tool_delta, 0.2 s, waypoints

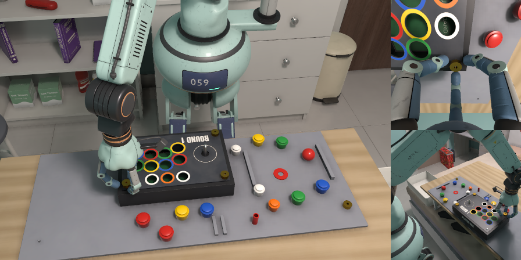R -158 725 564, -1 100 -1, -37 -1 -93, 29, tips 0 -23 147, 19 11 147, -19 11 147. Base. Camera 1583, 0 70 71, 100 -1 0

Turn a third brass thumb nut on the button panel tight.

R500499500500500444501t500500500i501500500m500500500 B500500500
